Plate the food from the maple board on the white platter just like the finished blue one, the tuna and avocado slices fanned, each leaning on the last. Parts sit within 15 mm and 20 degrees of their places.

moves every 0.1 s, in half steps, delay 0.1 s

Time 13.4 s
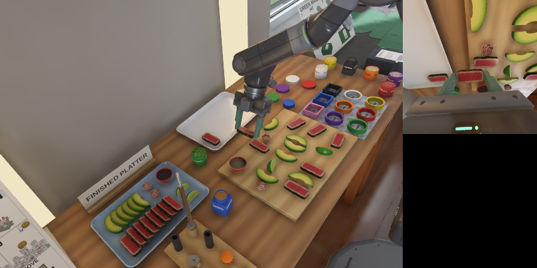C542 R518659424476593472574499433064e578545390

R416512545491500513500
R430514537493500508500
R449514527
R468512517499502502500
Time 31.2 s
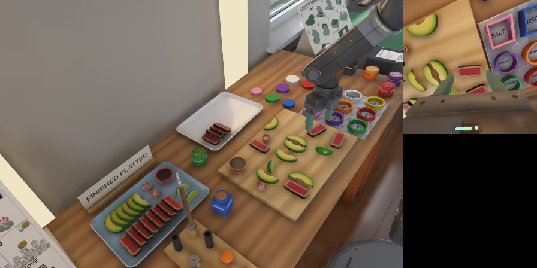C542 R583663427500600500586500552077e604525383

hold
hold
hold
R499500497
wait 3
R501518498500500500497
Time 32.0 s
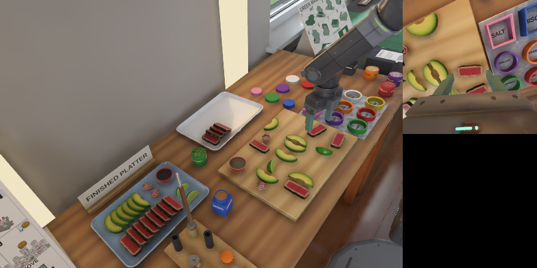C542 R583663427500600500586500551077e604525383

R501536498
R501534498
R501522498
R501510498500500500497
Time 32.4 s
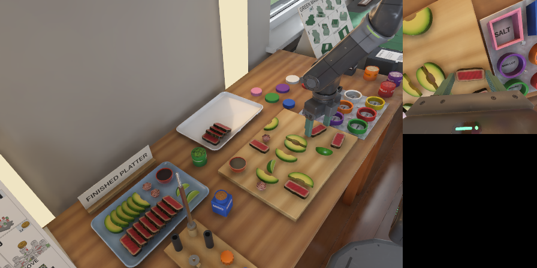C542 R583669427500600500586500551074e600528386

hold
R500498500500500500497
hold
R503498499502500501497
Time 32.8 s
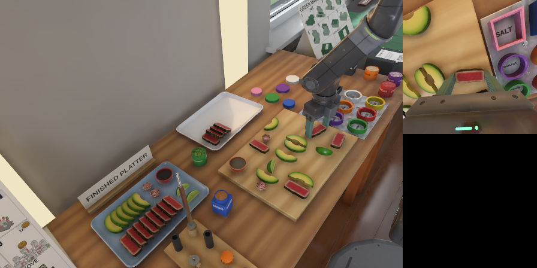C542 R583670427500600500586500551068e599529388

hold
R501498498
R501496498
R501478498500500500497
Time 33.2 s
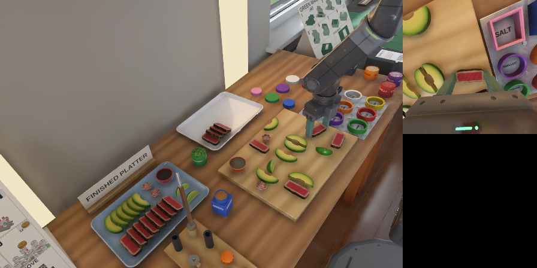C542 R583670427500600500586500551066e600529387

R496460500500502500496
R464452508496512503508
R429454518492524507500
R401472528484544509508
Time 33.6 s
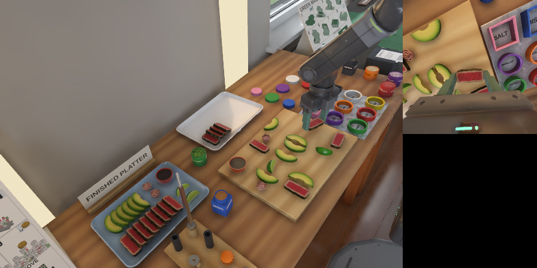C542 R575660429498600498590503543064e602526383

R384490532478562511500
R379498534475568512500
R378498531472568510500
R378498531469568506500
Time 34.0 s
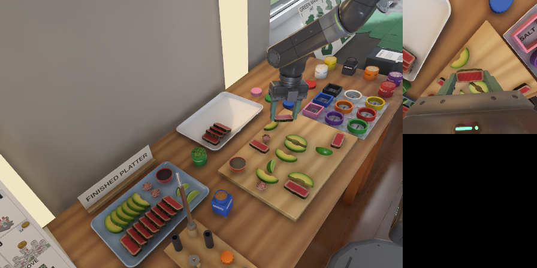C542 R553659435488598485599512501065e595532389

R379500534468568505500
R382504533467566502500
R388508530468560501500
R400514525473546499500
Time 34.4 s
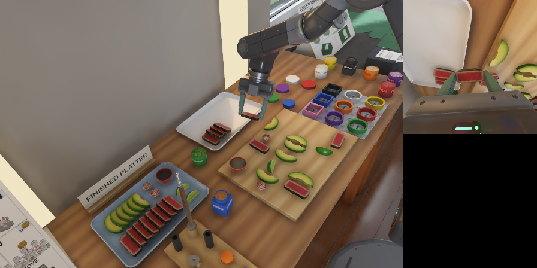C542 R526660442476592471587507451064e585545399

R415516522481532501500
R439514516490518501500
R462512511497508501500
R482506504
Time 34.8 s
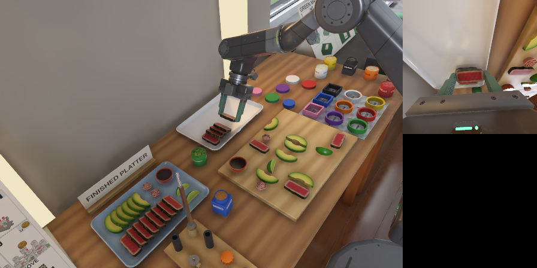C542 R509663447469589465575500434064e575560405

hold
hold
hold
hold
R499514497
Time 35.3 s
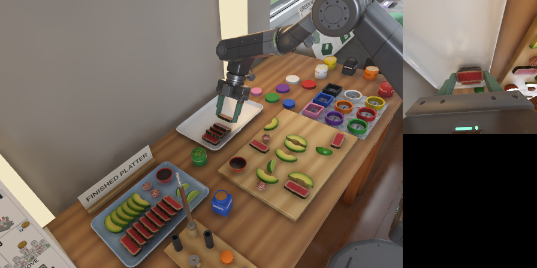C542 R508664447469589466575500434064e575560405

R497528496
R497528496
R499520497
R501514498
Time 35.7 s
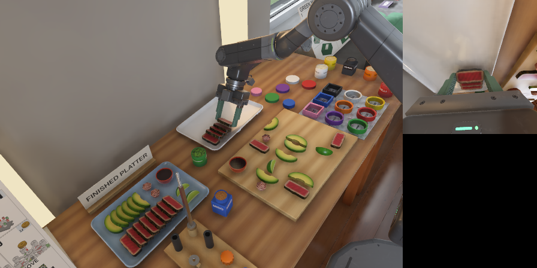C542 R508669447469589465575500434064e573563406

R501508498498500499510
R501502498498500499509
hold
hold
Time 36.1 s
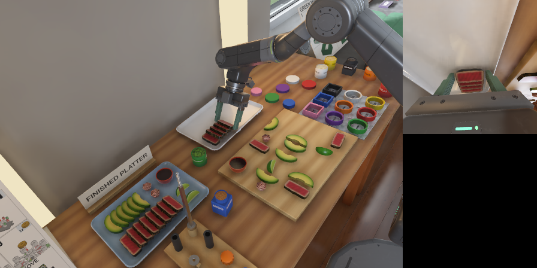C542 R507671446470588465575499434073e573564406

R503494499
R505480503
R510464503
R522452489503500499500
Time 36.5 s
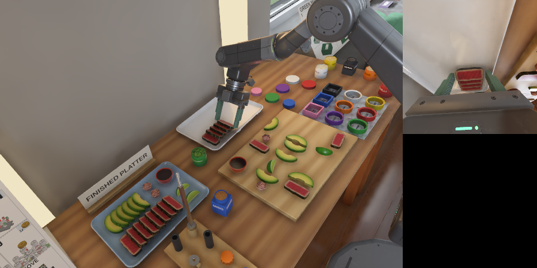C542 R508668447470589465575499434073e573564406

R534450466504500497504
R543462439507502495500
R546482420509502491500
R548494408511500488500
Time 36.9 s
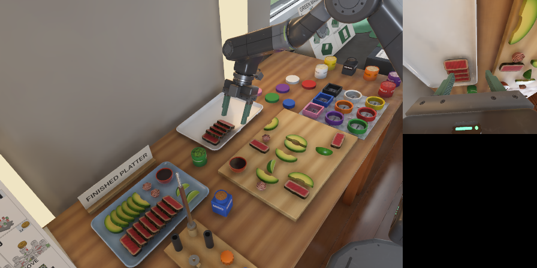C542 R516659438472591469574500433073e578551400

R550498404514500487500
R552498401515500485500
R553498399515502485500
R554500397515502485500
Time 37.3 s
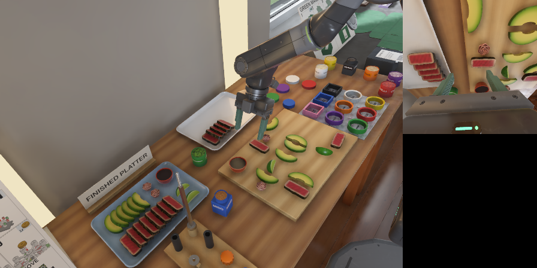C542 R528659414482596480574500432077e584535380

R554498397515500485500
R553498399515500485500
R553500399515502485500
R553502399514502487500
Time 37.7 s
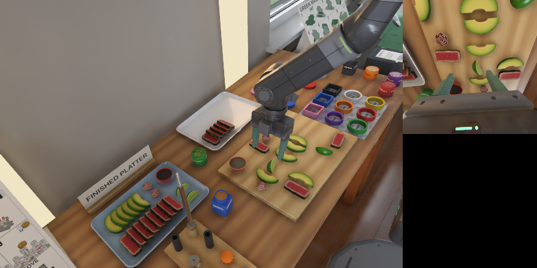C542 R538659395491599490573500432077e588528368

R553506404514500487500
R549510415510500490500
R541512429506502494500
R531510448
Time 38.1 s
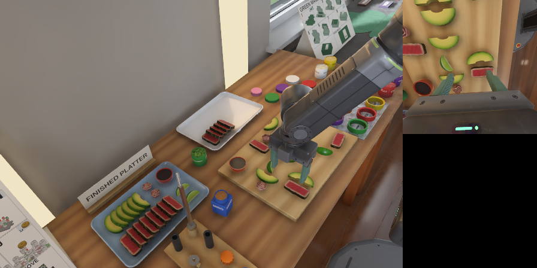C542 R548661375499600500573500431077e591524353

R521508466
R511504483498500499500
hold
hold
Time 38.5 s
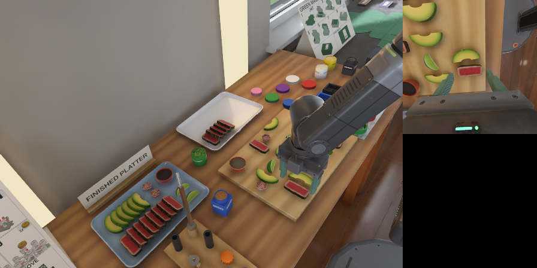C542 R552663369500600500572500431077e592523349

hold
R503500499
R503510499500500500497
R503528499
R502536501500498500500
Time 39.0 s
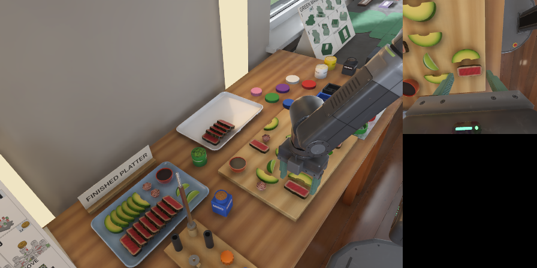C542 R552663369500600500572500431077e591523349

R500528500
R502516501
R502506501502500501497
hold
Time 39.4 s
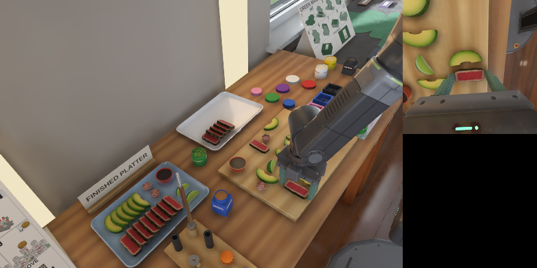C542 R552670369500600500573500432074e585527350

R503498499500500500497
hold
R500498500500500500497
hold
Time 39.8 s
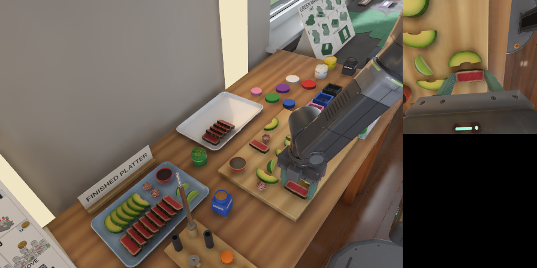C542 R552670369500600500573500432068e585527349

hold
R503488499
R503472499500500500497
R496458516499500502496
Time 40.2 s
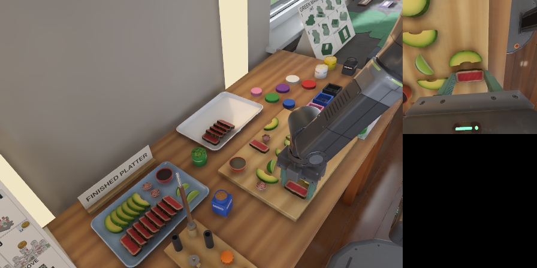C542 R552669369500600500573500432066e586526349

R481452542496500503508
R469460570493500505500
R458478589491500509500
R454494600489500512508
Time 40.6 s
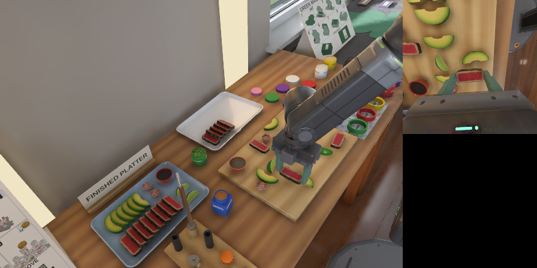C542 R547659379497600496573500432064e592524357

R452498604486498513500
R452498604485498515500
R450500603485498515508
R450500603485500515500
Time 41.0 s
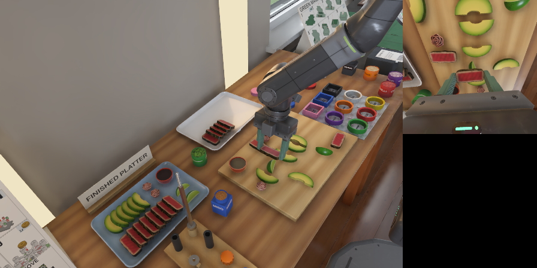C542 R536659402488598485574499432065e587531374

R450498603485500515500
R453498602487500516500
R452500599487498516500
R453502598486498513500
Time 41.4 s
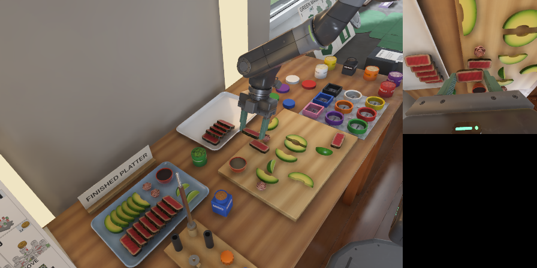C542 R526659422479595476574499433065e583538386

R455508594487500511500
R461512584490500510500
R467514569495500509500
R476512553497500505500
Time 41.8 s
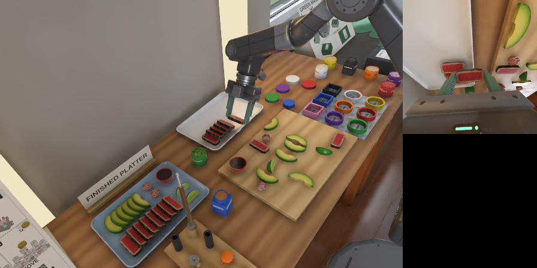C542 R515662444471589466575499434065e578556404

R483510536
R489506519
R496502507
hold
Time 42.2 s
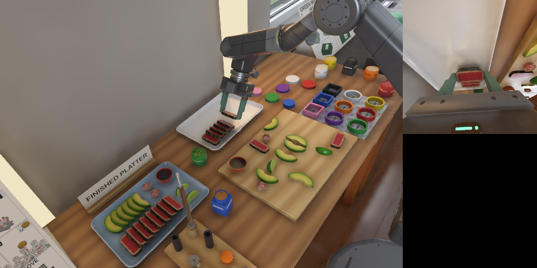C542 R512664451469588465575500434065e576561408

hold
hold
R500512496
R498526492
R497530494
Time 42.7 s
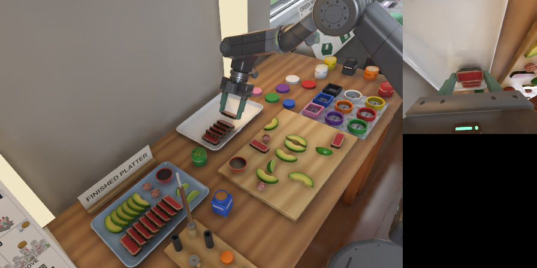C542 R512666451469588465575500434065e576563408

R499522497
R501512498
R501506498502500501510
R501502498502500501509
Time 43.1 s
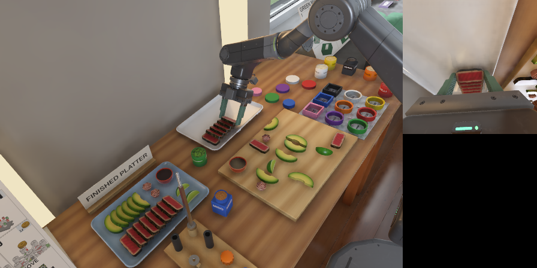C542 R511670450469588465575500434065e575564409

hold
hold
hold
hold
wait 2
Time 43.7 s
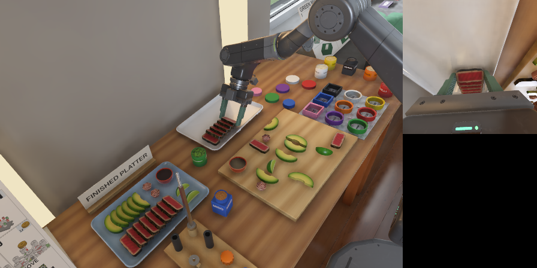C542 R511670450469589465575500434065e575564409

R503496499
R505478503
R513458505
R541448495506490501500
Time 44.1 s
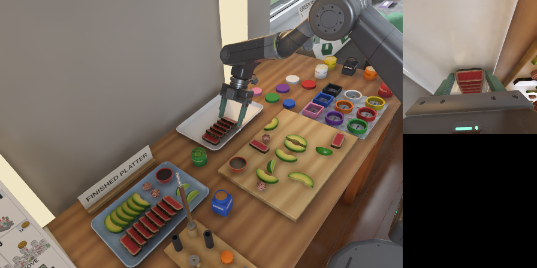C542 R512669451469589465575500434074e575563408

R571452479512478502504
R590466465520462504500
R598486454528446506500
R602496447531436506500
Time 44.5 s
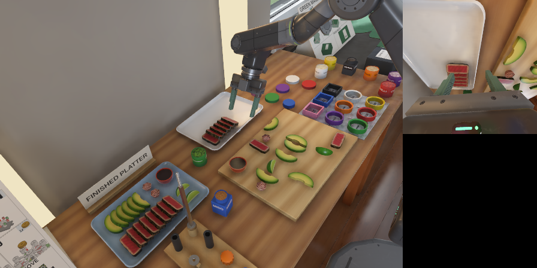C542 R525659447472591469584508447074e583550403

R608498445532430504500
R613500443533424502500
R615500440531422501500
R616500438529420497500
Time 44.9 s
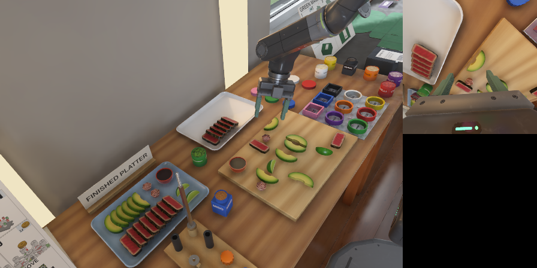C542 R548659436482596480598519499078e593535393

R617500441526420494500
R619502442524420490500
R616504443522422489500
R604508448516438491500
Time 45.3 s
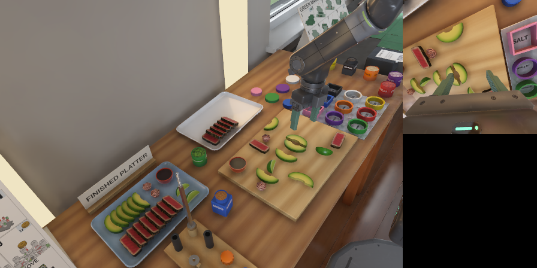C542 R573659423493599492581510557078e603525382

R590512456511456492500
R567512469505476496500
R546510479502492496500
R524506490501498498500
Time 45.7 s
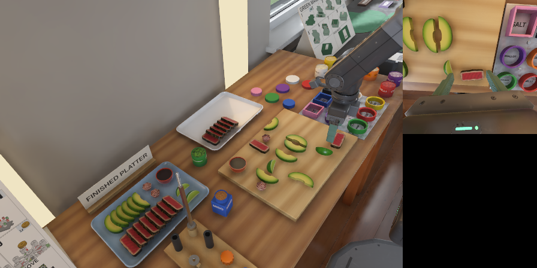C542 R593662414499600500556501583078e609520376

hold
hold
hold
R500518500498502499497
